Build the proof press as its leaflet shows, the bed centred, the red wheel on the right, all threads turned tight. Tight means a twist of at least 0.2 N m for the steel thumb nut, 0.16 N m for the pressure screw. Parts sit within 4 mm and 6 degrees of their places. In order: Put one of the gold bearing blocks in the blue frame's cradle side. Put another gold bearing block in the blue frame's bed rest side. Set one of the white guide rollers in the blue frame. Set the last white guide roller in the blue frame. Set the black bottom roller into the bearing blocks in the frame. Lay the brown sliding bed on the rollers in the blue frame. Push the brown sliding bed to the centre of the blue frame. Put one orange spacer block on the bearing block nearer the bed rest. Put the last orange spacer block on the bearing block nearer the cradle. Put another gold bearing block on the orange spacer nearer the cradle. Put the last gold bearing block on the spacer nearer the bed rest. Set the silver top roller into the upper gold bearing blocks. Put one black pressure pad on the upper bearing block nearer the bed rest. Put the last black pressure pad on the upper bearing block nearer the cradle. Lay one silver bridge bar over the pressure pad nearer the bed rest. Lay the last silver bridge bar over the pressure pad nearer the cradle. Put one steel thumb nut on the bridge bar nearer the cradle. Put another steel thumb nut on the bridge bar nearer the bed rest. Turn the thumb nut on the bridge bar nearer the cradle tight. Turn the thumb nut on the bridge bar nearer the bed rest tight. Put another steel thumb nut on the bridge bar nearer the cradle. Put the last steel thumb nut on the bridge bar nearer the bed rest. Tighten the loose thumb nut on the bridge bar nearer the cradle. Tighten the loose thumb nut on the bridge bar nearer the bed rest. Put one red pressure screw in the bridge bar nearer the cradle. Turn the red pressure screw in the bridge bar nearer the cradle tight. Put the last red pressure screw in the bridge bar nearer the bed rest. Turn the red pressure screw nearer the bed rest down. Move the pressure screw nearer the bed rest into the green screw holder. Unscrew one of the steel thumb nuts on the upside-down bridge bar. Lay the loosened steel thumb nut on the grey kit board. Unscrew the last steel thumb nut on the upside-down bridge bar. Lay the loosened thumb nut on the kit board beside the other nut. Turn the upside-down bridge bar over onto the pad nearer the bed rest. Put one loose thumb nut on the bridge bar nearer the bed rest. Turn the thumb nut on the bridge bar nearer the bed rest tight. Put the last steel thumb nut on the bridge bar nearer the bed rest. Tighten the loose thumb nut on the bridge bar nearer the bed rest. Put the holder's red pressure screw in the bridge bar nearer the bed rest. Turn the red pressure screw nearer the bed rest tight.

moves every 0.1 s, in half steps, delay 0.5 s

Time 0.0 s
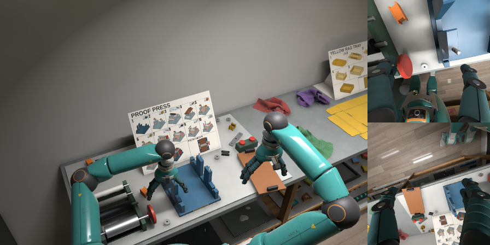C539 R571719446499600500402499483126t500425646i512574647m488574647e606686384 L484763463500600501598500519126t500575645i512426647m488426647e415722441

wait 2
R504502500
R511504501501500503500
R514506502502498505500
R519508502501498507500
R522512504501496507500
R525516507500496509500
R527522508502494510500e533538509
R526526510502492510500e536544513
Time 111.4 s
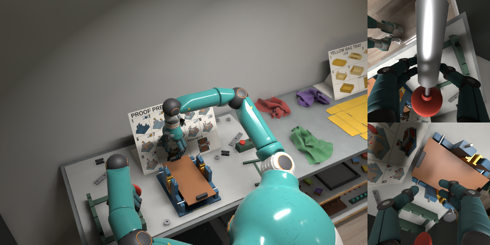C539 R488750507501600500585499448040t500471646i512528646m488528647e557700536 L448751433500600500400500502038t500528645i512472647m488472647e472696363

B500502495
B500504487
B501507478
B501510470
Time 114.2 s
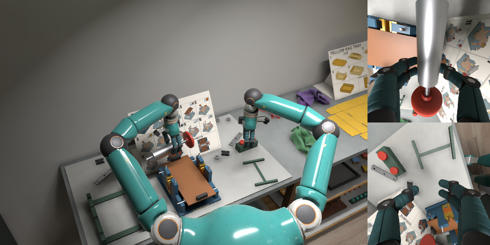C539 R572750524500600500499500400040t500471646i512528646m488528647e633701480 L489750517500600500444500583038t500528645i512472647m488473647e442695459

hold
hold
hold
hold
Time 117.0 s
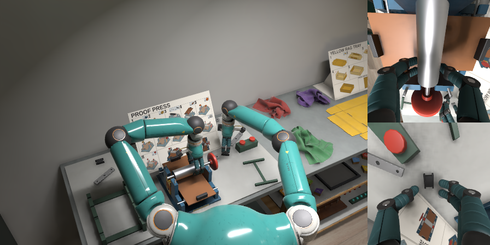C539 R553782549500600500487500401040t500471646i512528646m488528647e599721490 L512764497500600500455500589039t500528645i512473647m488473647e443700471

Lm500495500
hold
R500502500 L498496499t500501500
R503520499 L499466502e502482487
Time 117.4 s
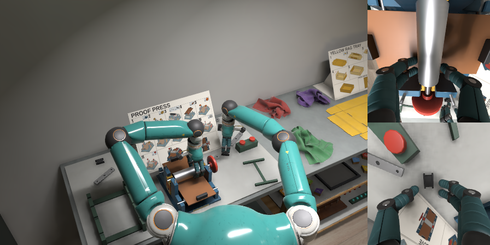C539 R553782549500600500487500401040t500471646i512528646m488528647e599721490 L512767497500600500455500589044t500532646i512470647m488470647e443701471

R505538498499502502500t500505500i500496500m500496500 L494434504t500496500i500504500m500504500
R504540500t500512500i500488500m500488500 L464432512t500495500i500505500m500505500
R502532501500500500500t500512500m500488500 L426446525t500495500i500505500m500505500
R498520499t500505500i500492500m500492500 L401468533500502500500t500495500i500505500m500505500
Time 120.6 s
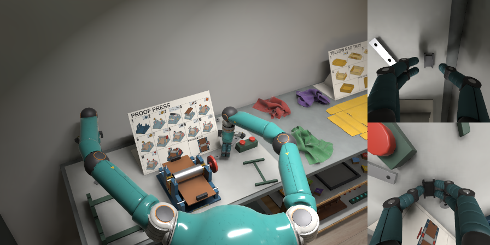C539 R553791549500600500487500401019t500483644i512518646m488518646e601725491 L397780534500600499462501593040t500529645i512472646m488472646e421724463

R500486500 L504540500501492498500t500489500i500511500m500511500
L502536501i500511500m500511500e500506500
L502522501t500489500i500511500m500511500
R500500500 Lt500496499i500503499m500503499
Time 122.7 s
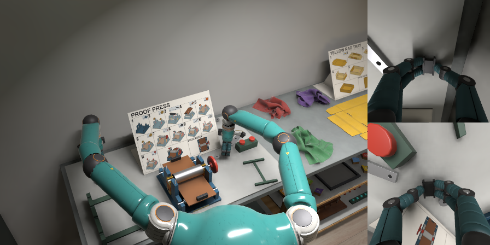C539 R553789549500600500487500401019t500483644i512518646m488518646e601724491 L398789534500600500458500591019t500518644i512482646m488482646e420726463

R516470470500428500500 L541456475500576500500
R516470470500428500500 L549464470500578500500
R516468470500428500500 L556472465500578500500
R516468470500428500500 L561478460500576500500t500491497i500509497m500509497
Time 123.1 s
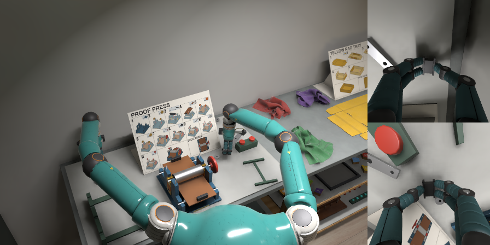C539 R554784547500600500501500400019t500483644i512518646m488518646e603721490 L399784534500600500471500596019t500518644i512482646m488482646e420724462

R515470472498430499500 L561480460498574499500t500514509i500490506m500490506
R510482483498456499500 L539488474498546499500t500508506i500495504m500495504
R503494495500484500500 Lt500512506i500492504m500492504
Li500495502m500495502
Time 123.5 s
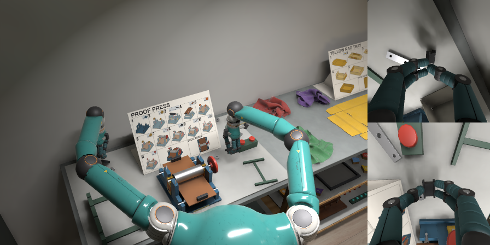C539 R558777541500600500552500415019t500483644i512518646m488518646e611717488 L408773528500600500527500596000t500501637i512496641m488496641e416719454

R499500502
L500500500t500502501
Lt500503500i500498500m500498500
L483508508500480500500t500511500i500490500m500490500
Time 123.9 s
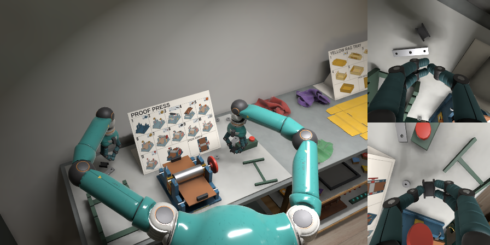C539 R561771535500600499585500447019t500483644i512518646m488518646e617715486 L419769520499600501570500572000t500508643i512491645m488491645e412718447

L459518521500452500500t500515500i500485500m500486500
L444526529500434500500
L441528532500428500500
L451532523500440500500t500502500i500497500
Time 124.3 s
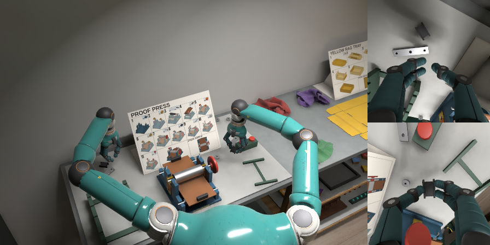C539 R561771535500600500586500448019t500483644i512518646m488518646e617715486 L419769520500600500570500572010t500514645i512487647m488487647e413718447

L469538514500462500500
L483530508501482503500m500499500
L495512502501494503500
hold
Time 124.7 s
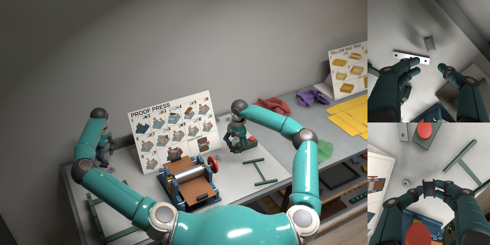C539 R561771535500600500586500448019t500483644i512518646m488518646e617715486 L410774525500600500538500592037t500528645i512474647m488474647e414720450

Rt500525488i500477490
L500500500
L500514500
L502534501t500499500i500502500m500502500
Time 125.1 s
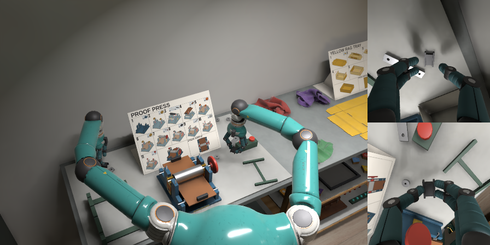C539 R561771535500600500586500448019t500483644i512518646m488518646e617715486 L404780528500600500513500599040t500529645i512472647m488472647e415723455

L502542501t500490500i500510500m500510500
L502538501t500488500i500512500m500512500
L500524500t500488500i500512500m500512500
Lt500496499i500504499m500504499
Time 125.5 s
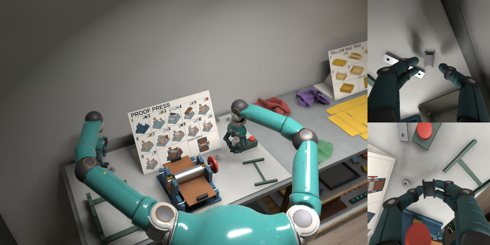C539 R561771535500600500586500448019t500483644i512518646m488518646e617715486 L404780528500600500513500599040t500529645i512472647m488472647e415722454

Lt500487494i500510496m500510496
Lt500476488i500517492m500518492
Lt500473486i500521491m500521491
Lt500472486i500522491m500522491
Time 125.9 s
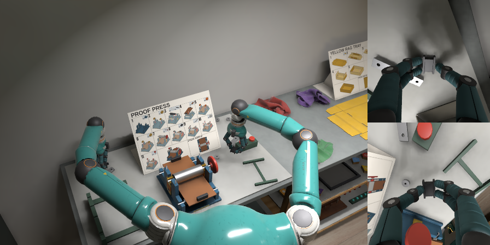C539 R561771535500600500586500448019t500482645i512518646m488518646e617715486 L404789528500600500513500599023t500521646i512481647m488481647e415725455

R500498500500498500500
R500494500500474500500 L504476497500512500500
R500486500500440500500 L511444496500528500500
R501482498500422500500 L535430486500548500500e498470481
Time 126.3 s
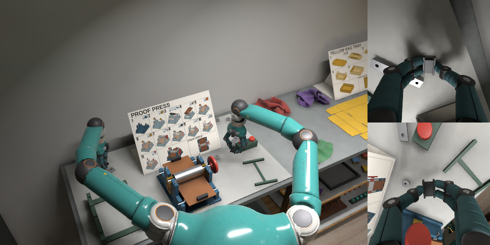C539 R561771535500600500586500448019t500482645i512518646m488518646e617715486 L404789528500600500513500599019t500519645i512483646m488483646e415725455

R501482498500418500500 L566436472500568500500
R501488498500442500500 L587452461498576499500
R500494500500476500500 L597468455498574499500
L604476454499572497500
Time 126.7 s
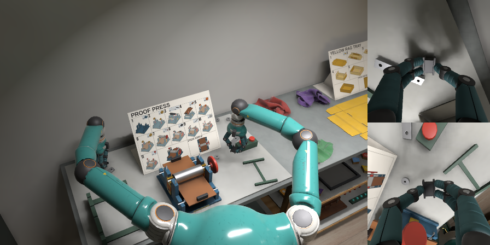C539 R561770535500600499592500461019t500482645i512518646m488518646e617715486 L405785528500600500520500598019t500518644i512482646m488482646e415725454

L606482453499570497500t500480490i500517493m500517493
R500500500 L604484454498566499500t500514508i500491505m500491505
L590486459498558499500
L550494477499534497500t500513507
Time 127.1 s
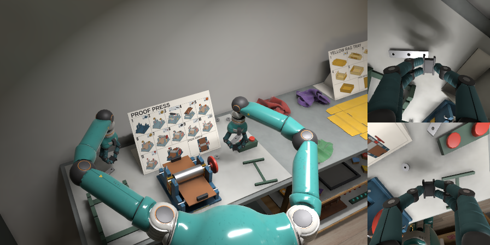C539 R561767535500600499600500509019t500482645i512518646m488518646e617716486 L420773521499600500565501576019t500518644i512482646m488482646e413719448

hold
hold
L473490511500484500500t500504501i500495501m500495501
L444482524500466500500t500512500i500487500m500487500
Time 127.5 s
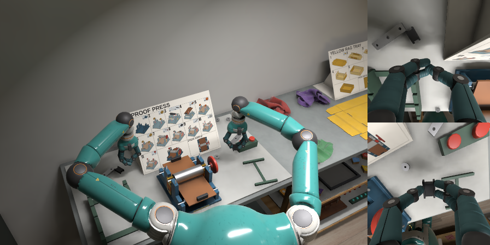C539 R561767535500600499600500510019t500482645i512518646m488518646e617716486 L443769511499600500594501533000t500505640i512493644m488493644e412718444

L423488537500448500500t500514500i500485500m500485500
L415502539500434500500i500489500m500489500
L429532533500430500500
L452560522499434502500
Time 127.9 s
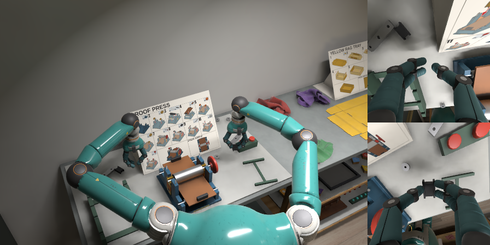C539 R561767535500600499600500510019t500482645i512518646m488518646e617716486 L446768510500600500597500525010t500514645i512487646m488487646e412718444

L475566510499456502500
L492554503502480501500
L500530500502494501500
hold
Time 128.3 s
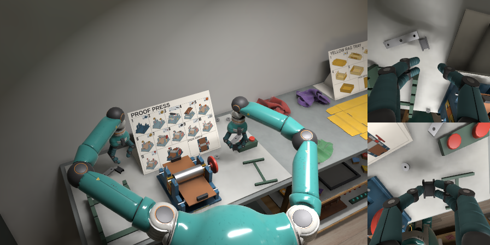C539 R561767535500600499600500510019t500482645i512518646m488518646e617716486 L429767517501600500578500563037t500528645i512473647m488473646e412718445

hold
L500498500500500500500
L500502500
L501522498
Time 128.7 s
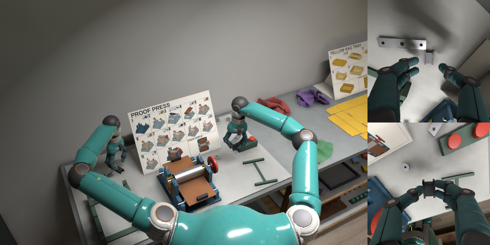C539 R561767535500600499600500510019t500482645i512518646m488518646e617716486 L425780519500600499557500582039t500529645i512473647m488472647e411721446

L504542497t500496500i500504500m500504500
L503546499t500488500i500512500m500512500
L503538499i500512500m500512500
L500522500t500495500i500504500m500504500e502496501
Lt500494497i500505498m500505498
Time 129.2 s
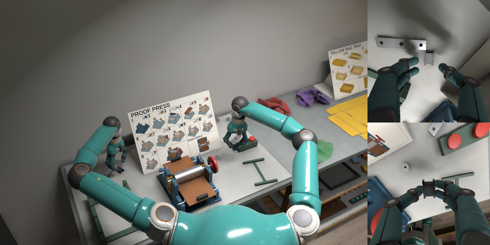C539 R561767535500600499600500510019t500482645i512518646m488518646e617716486 L425781519500600500557500582039t500529645i512472647m488472647e411722446

Rt500525489m500476489 Lt500483492i500513495m500513495
Lt500473486i500521491m500521491
L500508500i500521491m500521491
Li500521492
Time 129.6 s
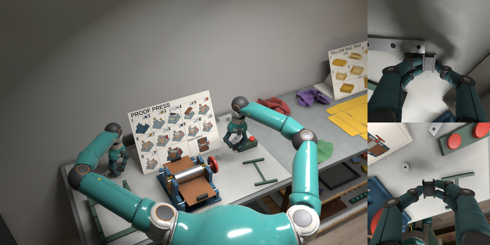C539 R561767535500600500600500510019t500482645i512518646m488518646e617716486 L425789519500600500557500582023t500520646i512480647m488481647e411723447

L502504501t500475488m500521492
L502494501
L500480500
L500470500
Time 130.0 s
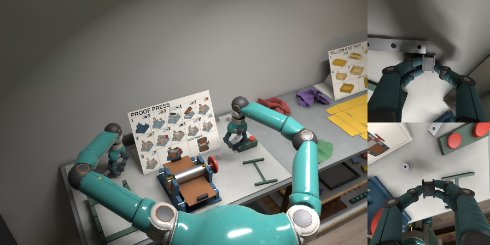C539 R561767535500600499600500510019t500482645i512518646m488517646e617716486 L425789519500600500557500582019t500518644i512482645m488482645e411722447

L500472500
L500484500
Rt500527487i500479491m500478490
hold
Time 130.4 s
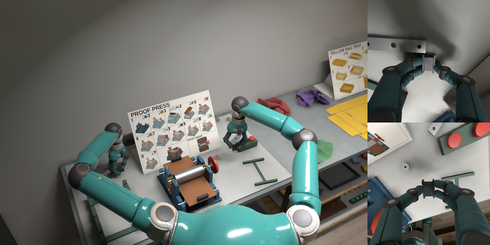C539 R561767535500600499600500510019t500481645i512517646m488517646e617716486 L425788519500600499557501582019t500518644i512482646m488482646e411722447

hold
L500468500500510500500
L505438498500522500500
L519422492500542500500
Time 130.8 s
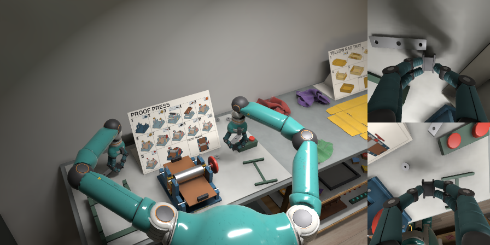C539 R561767535500600499600500510019t500481645i512517646m488517646e617716486 L425784519500600500557500582019t500518644i512482646m488482646e411721446

L537422482500560500500
L561442474500566500500
L579470464500566500500
L585496461500558500500
L580510462498548499500
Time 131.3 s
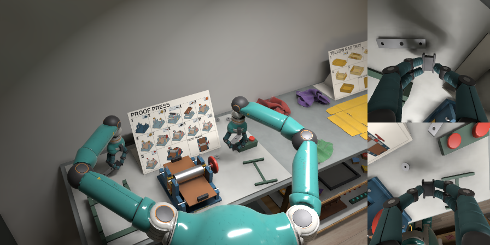C539 R561767535500600499600500510019t500482645i512517646m488517646e617716486 L426777519500600500563500577019t500518644i512482646m488482646e412720446

L562514472498534499500
L542512482501522498500
L519506492
L504502497498502499500
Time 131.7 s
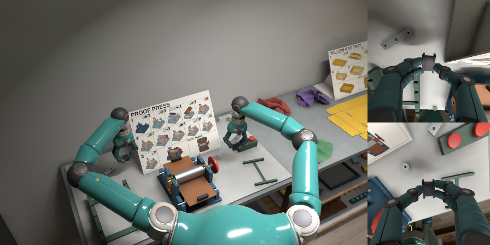C539 R561767535500600499600500510019t500482645i512517646m488517646e617716486 L438765513500600500592500539019t500518644i512482646m488482646e412718445

hold
L500500500
B500499501
B501496508
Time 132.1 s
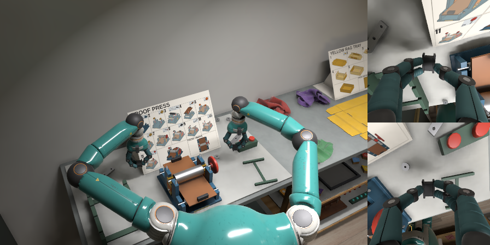C539 R561767535500600499600500510019t500482645i512517646m488517646e617716486 L452767507499600501599501512019t500518644i512482646m488482646e412718445

B503489522
B506482537
B508475549
B510471558
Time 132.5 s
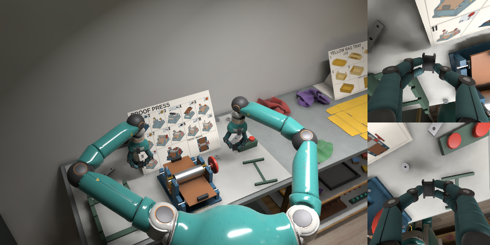C539 R561767535500600499600500510019t500482645i512517646m488517646e617716486 L453767507500600500599500511019t500518644i512482646m488482646e412718445

B511470562
B510470561
B509473555
B507477546
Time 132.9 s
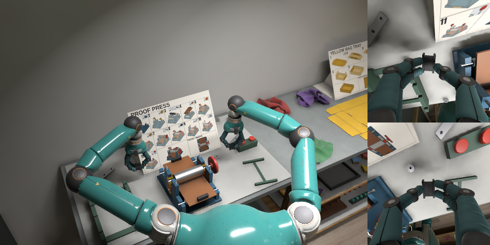C539 R556767537500600500599500516019t500482645i512517646m488517646e615716492 L450767502500600500598500517019t500518644i512482646m488482646e413718438

B505483534
B503491519
hold
hold
